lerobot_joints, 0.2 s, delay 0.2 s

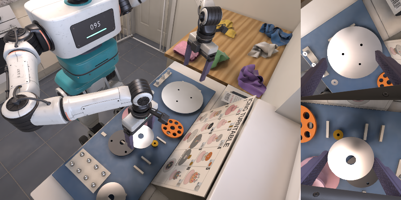R joints 89 29 -86 86 -92 93 -123, 514 -135 107, 1 -1 -100, 0 -100 1, 103. L joints 125 40 -126 90 -63 80 -70, 501 251 186, 0 0 -100, 94 -34 0, 112. Torso joints 332. Base. Camera 735 -376 746, -38 49 -78, 76 65 4
{"right_j1.pos": 88.6, "right_j2.pos": 28.9, "right_j3.pos": -86.4, "right_j4.pos": 85.8, "right_j5.pos": -92.0, "right_j6.pos": 92.9, "right_j7.pos": -123.1, "right_grip.pos": 81, "left_j1.pos": 125.0, "left_j2.pos": 39.8, "left_j3.pos": -125.5, "left_j4.pos": 90.1, "left_j5.pos": -63.3, "left_j6.pos": 79.7, "left_j7.pos": -70.4, "left_grip.pos": 88, "t1.pos": 332.0, "forward.pos": 0.0, "left.pos": 0.0, "turn_left.pos": 0.0}

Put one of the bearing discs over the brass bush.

{"right_j1.pos": 93.4, "right_j2.pos": 25.3, "right_j3.pos": -84.2, "right_j4.pos": 96.3, "right_j5.pos": -86.1, "right_j6.pos": 97.1, "right_j7.pos": -108.6, "right_grip.pos": 72, "left_j1.pos": 125.1, "left_j2.pos": 39.8, "left_j3.pos": -125.5, "left_j4.pos": 90.1, "left_j5.pos": -63.3, "left_j6.pos": 79.8, "left_j7.pos": -70.5, "left_grip.pos": 88, "t1.pos": 330.7, "forward.pos": 0.0, "left.pos": 0.0, "turn_left.pos": 0.0}
